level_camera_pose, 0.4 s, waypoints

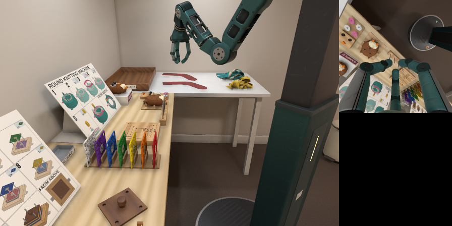R 51 209 1118, 0 100 0, 22 0 -98, 18, tips 0 -17 152, 15 9 152, -15 9 152. Base. Camera 503, 0 41 91, 100 1 0
R513552530500600500522500402018t500500500i500500500m500500500 B500500500

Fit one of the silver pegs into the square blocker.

R513552530500600500521500402018 B501500626
